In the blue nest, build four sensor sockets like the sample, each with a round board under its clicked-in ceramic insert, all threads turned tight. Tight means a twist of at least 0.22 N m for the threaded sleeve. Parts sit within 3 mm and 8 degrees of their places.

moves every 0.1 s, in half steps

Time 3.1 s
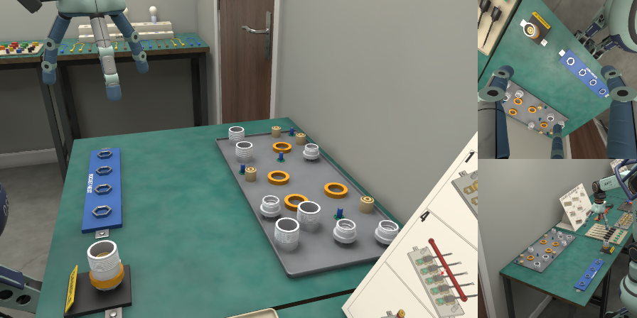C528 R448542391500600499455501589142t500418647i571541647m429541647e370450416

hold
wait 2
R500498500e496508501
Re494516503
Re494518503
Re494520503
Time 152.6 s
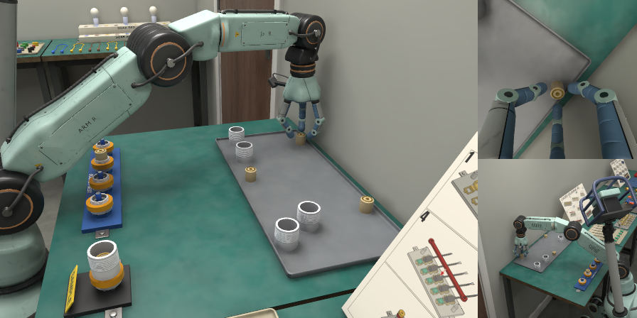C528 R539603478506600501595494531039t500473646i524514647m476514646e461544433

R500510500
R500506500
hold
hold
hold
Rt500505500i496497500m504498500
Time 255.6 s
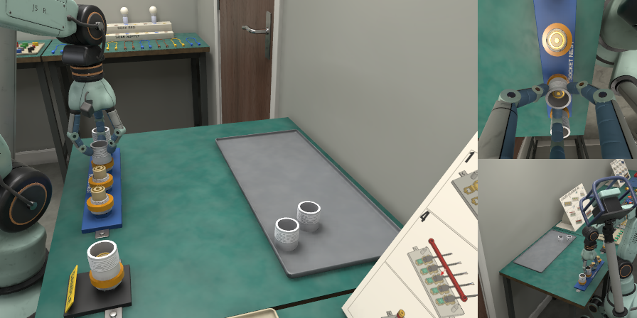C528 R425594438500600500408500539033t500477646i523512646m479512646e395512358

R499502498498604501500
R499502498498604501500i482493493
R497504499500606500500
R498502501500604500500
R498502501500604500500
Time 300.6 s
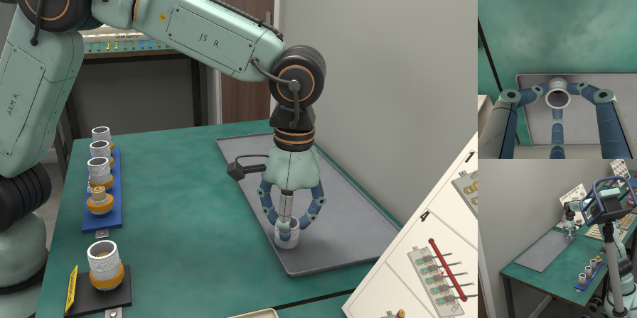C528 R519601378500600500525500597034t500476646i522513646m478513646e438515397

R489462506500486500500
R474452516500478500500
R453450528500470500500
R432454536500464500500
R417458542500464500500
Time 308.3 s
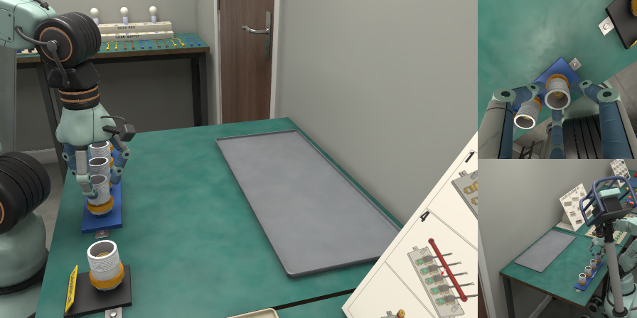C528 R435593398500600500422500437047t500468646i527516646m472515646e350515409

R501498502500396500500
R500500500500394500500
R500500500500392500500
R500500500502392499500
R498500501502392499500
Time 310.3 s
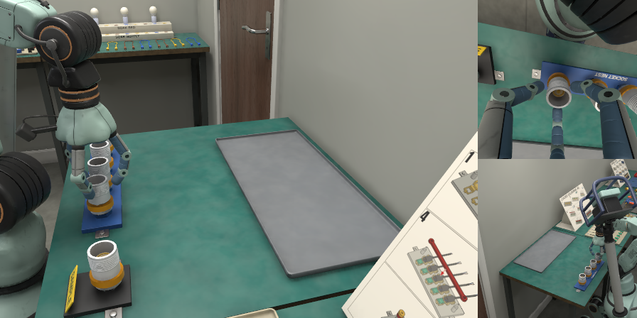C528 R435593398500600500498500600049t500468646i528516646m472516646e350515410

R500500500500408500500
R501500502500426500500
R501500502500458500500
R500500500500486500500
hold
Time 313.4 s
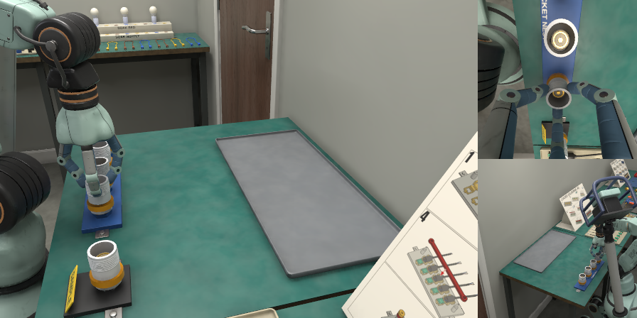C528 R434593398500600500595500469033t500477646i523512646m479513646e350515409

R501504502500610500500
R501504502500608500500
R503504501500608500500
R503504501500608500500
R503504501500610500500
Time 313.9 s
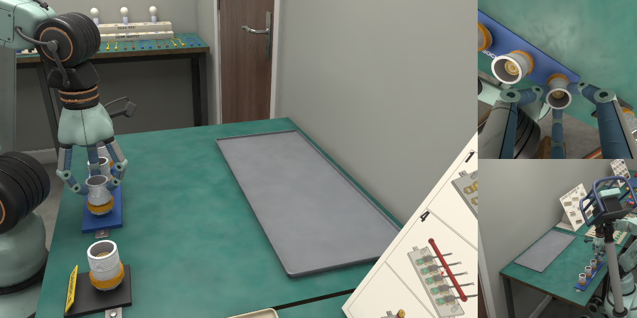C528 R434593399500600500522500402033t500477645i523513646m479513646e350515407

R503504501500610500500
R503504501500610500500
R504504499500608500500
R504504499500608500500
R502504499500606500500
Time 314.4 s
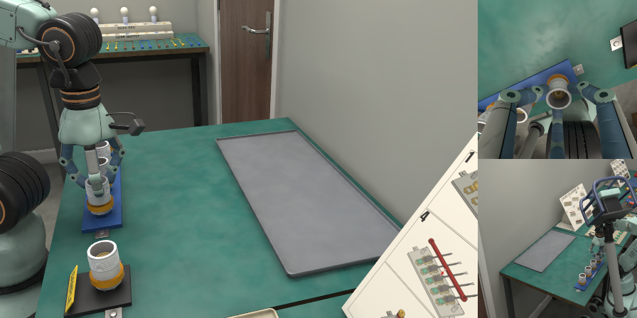C528 R435594399500600500427500431033t500477645i523513646m479513646e350514407

R502504499500592500500
R502502499500574500500
R502502499500544500500
hold
hold
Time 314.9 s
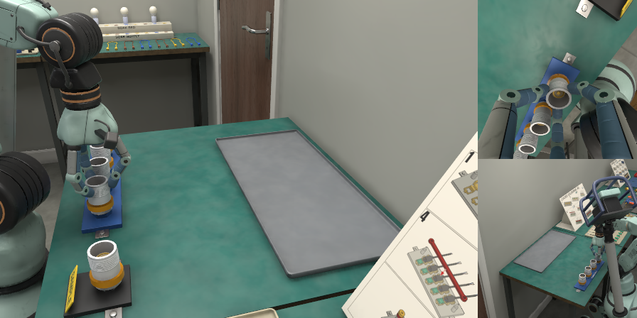C528 R435594398500600500402500480033t500477645i523513646m479513646e351514408

Rt500507498i488496496m511495496
Rt500502499i496498499m504498499
R500500500500496500500t500499500i501500500m499500500
R500500500500488500500t500497500i503501500m497501500
R500502500500460500500t500495500i504502500m496502500
R500502500500432500500i503502500
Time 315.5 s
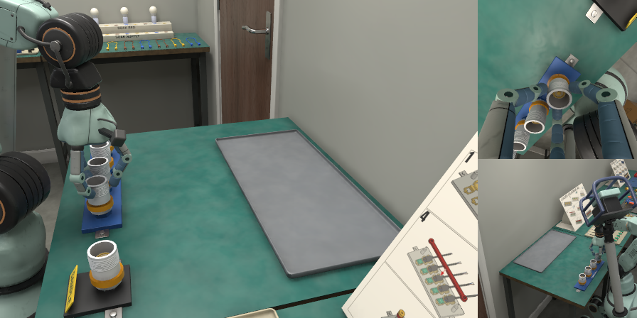C528 R435594398499600500408499460041t500473646i526515646m475514646e351514408

R500500500502412499500
R499498503501400497500t500498500m499501500
R499498503499396498500t500497500m499501500
R498500501500392500500m499501500
R500500500500390500500m499501500
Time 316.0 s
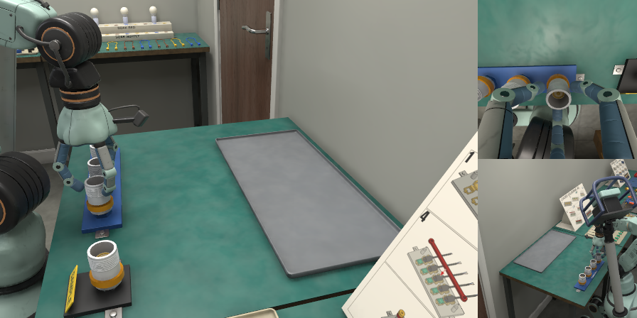C528 R435593399500600500482500402047t500469646i528516646m473516646e350515407

R499500498500394500500
R497500499500394500500m499500500
R498500501502394499500
R499498498502394499500
R499498498500394500500
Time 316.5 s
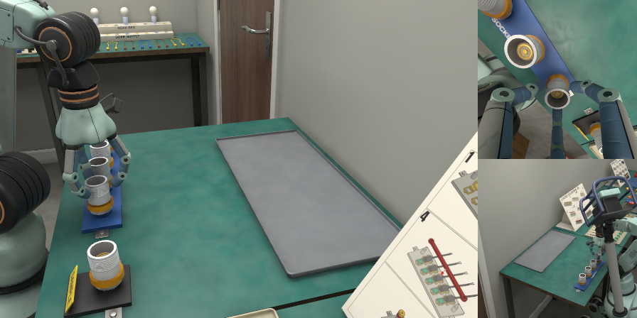C528 R434593398500600500574500432048t500468646i528516646m472516646e350515408

R499500498500392500500t500499500
R499500498500392500500
R500500500500392500500
R500500500500394500500
R501500497500394500500
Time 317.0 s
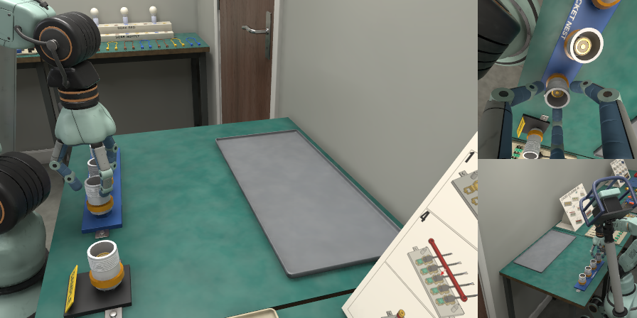C528 R434593398500600500596500528048t500468646i528516646m472516646e350515408

R501500497500392500500
R502500499502392499500
R502500499502392499500
R500500500499392498500
R500500500499392498500
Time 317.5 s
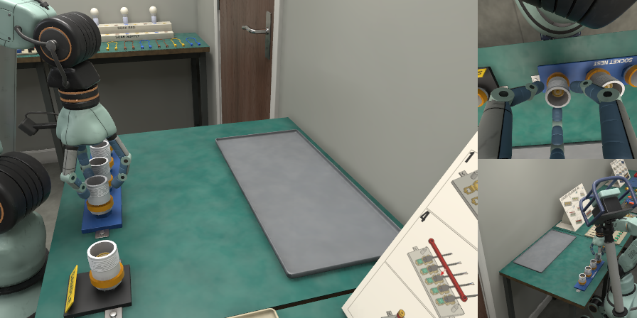C528 R435593398500600500526500597048t500468646i528516646m472516646e350515410

R502500499500394500500
R502500499500394500500
R502500499500406500500
R500500500500428500500
R500500500500458500500
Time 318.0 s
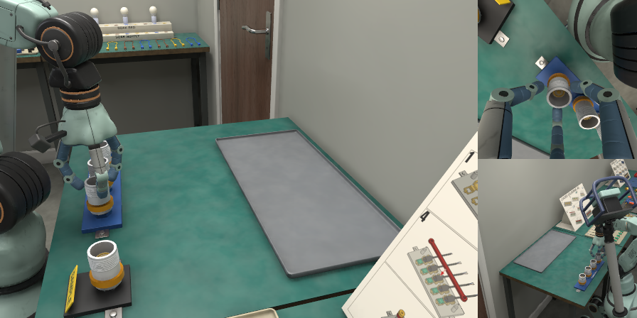C528 R435593398499600500447500585048t500468646i528516646m472516646e351514409

hold
hold
hold
Rt500503500i496498500m504498500
hold
Rm504498500
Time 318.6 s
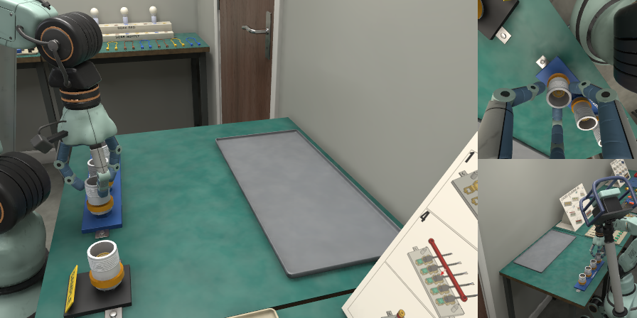C528 R435593398499600500445500583042t500470646i525514646m475514646e351514409

Rt500503500i496498500m504498500
Rt500503500m504498500
Rt500503501i499500500m504498500
Rt500503501i501501500m499500500
Rt500504501m499501500
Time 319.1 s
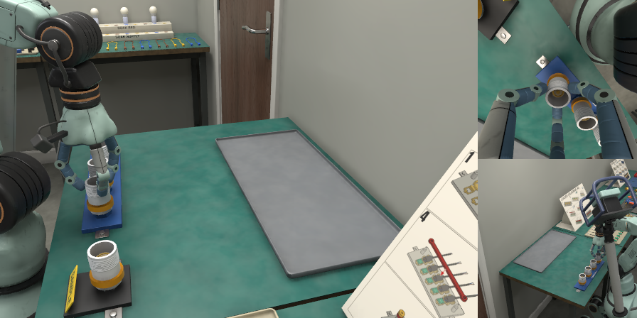C528 R435593398500600500445500583037t500474647i524514647m477513647e351514409

Rt500505500
Rt500506500
Rt500503499i496497499m504497499
Rt500506497i489493496m511494496
Rt500510495i483490493m516491493
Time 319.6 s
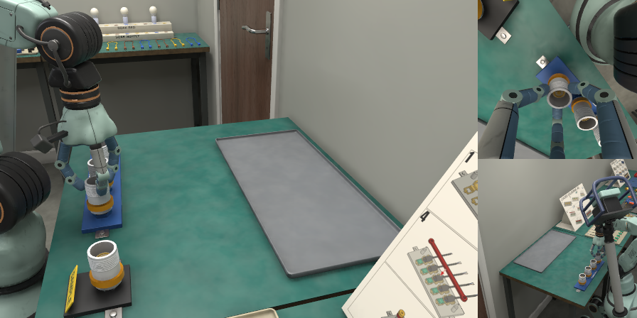C528 R435593398500600500445500583034t500478646i524513646m478513647e351514409

Rt500511495m516491493
R500500500500516500500m515492493
R500502500500544500500
R500502500500572500500
R500502500500594500500
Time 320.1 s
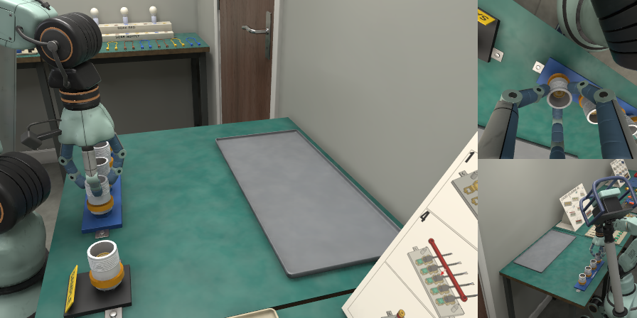C528 R435593398500600500482500598033t500478646i524513646m478513646e351515409

R498504501500606500500
R498504501500608500500
R498504501500608500500
R500504500500608500500
R500504500500608500500i484494493m514493494
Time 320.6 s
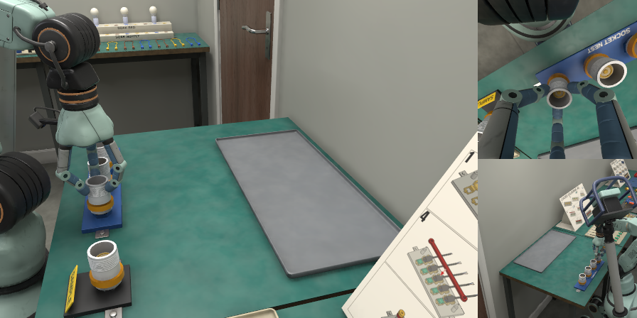C528 R434594398500600500575500566033t500478646i524512646m479513646e350515410

R501504502501608502500
R501504502501608502500
R501504502500610500500
R501504502500606500500
R501504502500608500500
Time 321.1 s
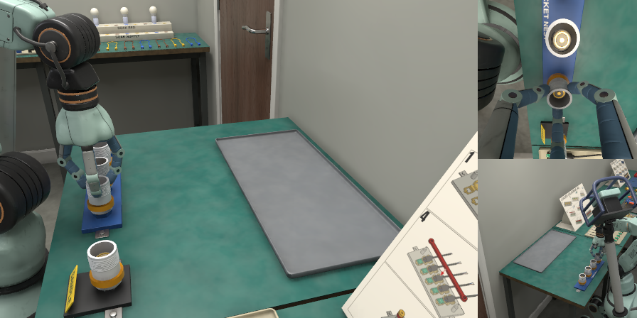C528 R434594398500600500595500470033t500478646i524513646m479513646e350515409

R501504502500610500500
R501504502500608500500
R503504501500606500500
R503504501500608500500
R503504501500608500500i483494493
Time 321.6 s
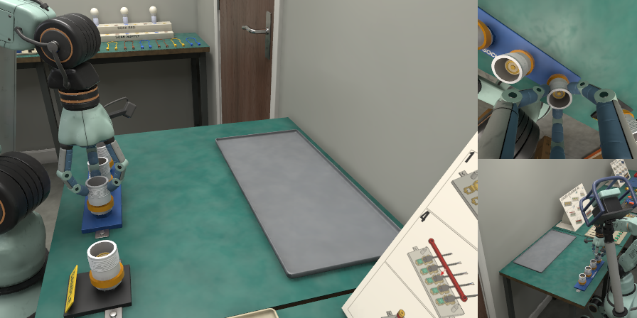C528 R434594399500600500523500403033t500478646i523513646m478513646e350515408

R503504501500610500500
R504504499500608500500
R504504499500608500500
R502504499500608500500
R502504499500608500500
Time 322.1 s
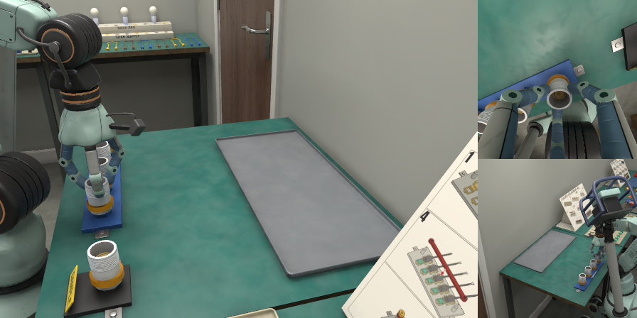C528 R435594399500600500436500423033t500479646i523513646m478513646e350514408

R502502499498600501500
R501502497498586501500i484493494m516494494
R501504497500558500500
R500502500500526500500
hold
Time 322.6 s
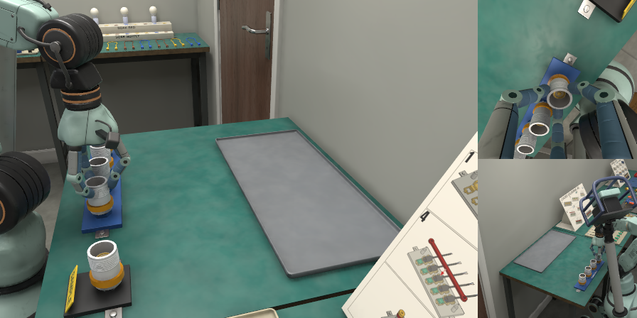C528 R435594398500600500402500478033t500479646i523513646m478514646e351514408

hold
Rt500507497i488495495m512495495
Rt500502499i496498499m504498499
R500500500500496500500t500499500i501500500m499500500
R500500500500488500500t500497500i503502500m497502500
R500502500500462500500t500495500i504503500m496503500
R500502500502432499500t500490500i506504500m494503500
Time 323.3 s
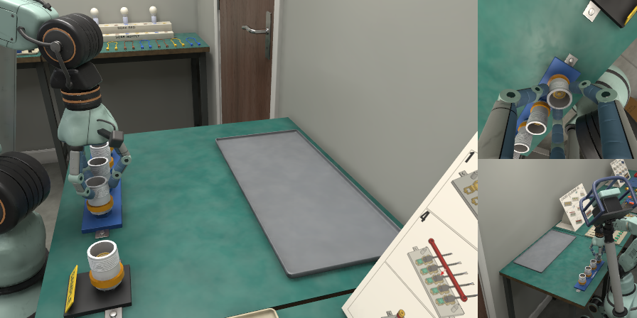C528 R435594398500600500406500465040t500476646i526515646m475515646e351514407

R500500500502410499500t500492500i503502500
R498498501500400500500i500500501m498500500
R498498501499394498500i498499500
R498500501499392498500
R498500501500394500500t500500501
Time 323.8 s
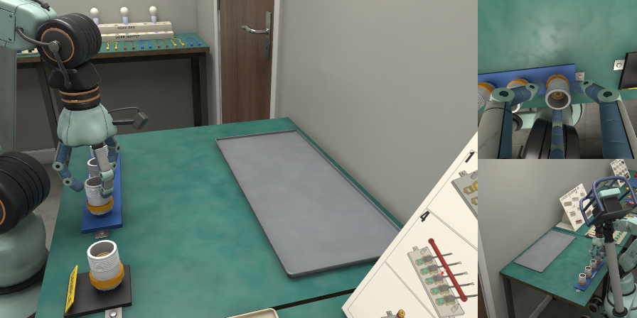C528 R435594399500600499473500404049t500468646i528516647m472516646e350515407

R500500500500394500500
R500500500502394499500
R497498499500394500500
R497498499500394500500
R499500498500394500500
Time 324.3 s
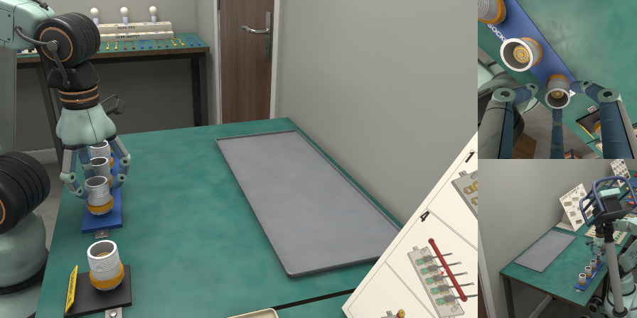C528 R434594398500600500568500427049t500468647i528516646m472516646e349515408

R500500500500394500500
R500500500500392500500
R501500497500394500500
R501500497500394500500
R499500498500394500500
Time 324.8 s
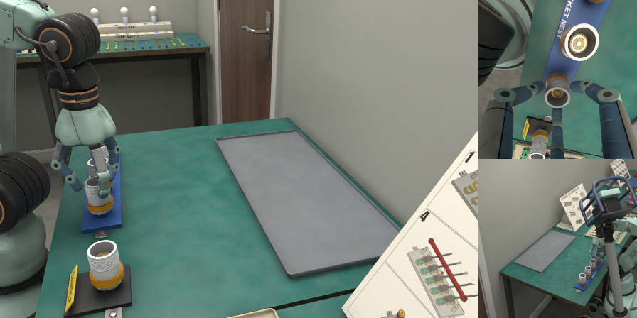C528 R435594398500600500598500519049t500468647i528516646m472516646e350515409

R499500498500392500500
R502500499500392500500
R502500499500394500500
R502500499500394500500
R502500499500394500500
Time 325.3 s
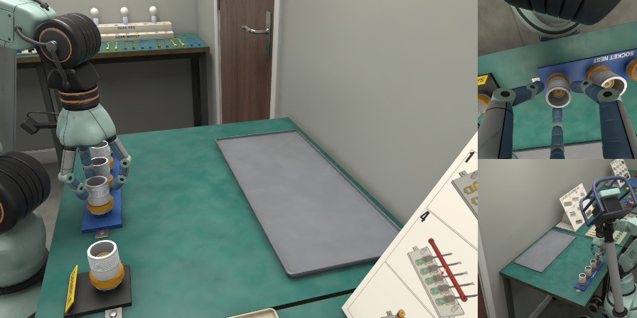C528 R435594398500600500535500594049t500468647i528516646m472516646e350515409

R502500499500394500500
R500500500502396499500
R500500500502408499500
R501500502499428498500
R500500500499458498500
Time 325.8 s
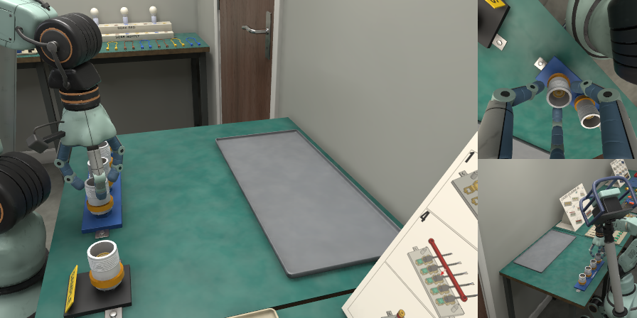C528 R435594398500600500449500586049t500468647i528516646m472516646e351515409

R500500500500486500500
hold
hold
Rt500506499i496497500m504498500
hold
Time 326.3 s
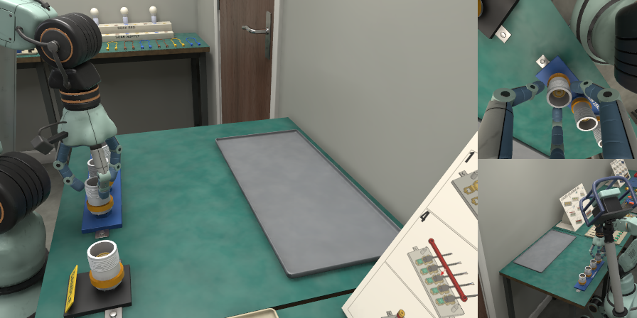C528 R435594398500600500444500583049t500468647i528516646m472516646e351515409

Rt500506500i496498500m504498500
Rt500504500i496498500m504498500
Rt500504500i496498500m504498500
Rt500505500i500499500m504498500
Rt500502499i497498499m502499499
